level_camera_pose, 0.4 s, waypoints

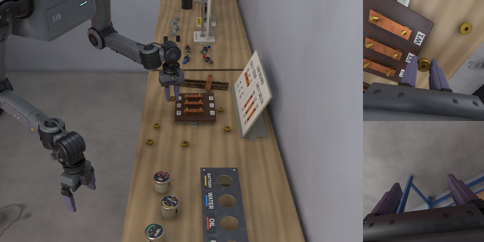R -329 942 889, 0 100 0, 43 0 90, 94. L -48 894 1392, 0 100 0, -97 0 -26, 27. Base. Camera 1775, -1 59 81, 100 1 0
R418735472500600500543500590094 L488723598500600500403500474027 B500500500

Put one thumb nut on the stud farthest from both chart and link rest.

L502723591500600500459500409000
